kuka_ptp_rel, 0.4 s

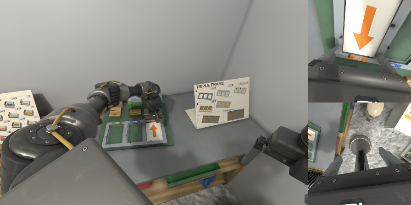R joints 148 5 -126 125 -35 33 -152, 380 -73 409, 0 0 -100, 0 -100 0, 110. L joints 59 46 -73 68 -74 -22 153, 548 455 33, 6 7 -100, -73 68 0, 110. Torso joints 878. Head 42 41. Camera 113 56 732, 56 50 -66, 67 -74 0

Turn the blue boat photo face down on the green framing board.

R: PTP_REL {A1 0.03, A2 0.05, A3 -0.01, A4 0.03, A5 0.00, A6 0.01, A7 -0.02}
L: PTP_REL {A1 2.83, A2 1.15, A3 -0.37, A4 3.02, A5 -3.53, A6 0.36, A7 -1.51}
